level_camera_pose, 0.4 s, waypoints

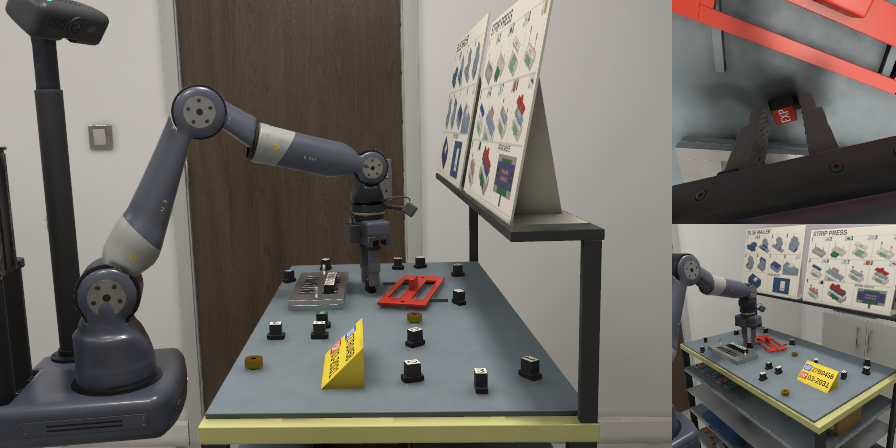R 58 305 1299, 0 100 0, 31 0 -95, 31. Base. Camera 342, -1 15 99, 100 4 0
R515576575500600500531500405031 B500500500

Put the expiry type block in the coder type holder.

R515577575
